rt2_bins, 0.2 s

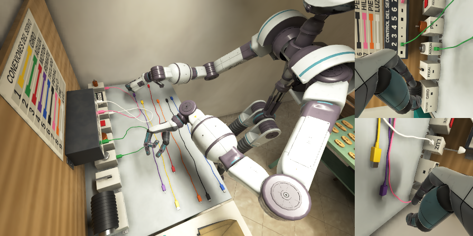R 851 -221 99, 56 -67 -49, 64 72 -26, 11, tips 22 36 153, 23 81 155, 9 55 93. L 652 347 186, 16 75 -65, -99 16 -6, 12, tips 21 -36 153, 23 -81 155, 9 -55 92. Base. Camera 647 699 869, -12 -64 -76, -99 2 14

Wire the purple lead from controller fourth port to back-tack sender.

0 122 132 125 144 121 104 231 128 128 128 128 128 128 128 128 128 110 153 111 128 128 154 231 128 128 128 128 128 128 128 128 128 128 128 128
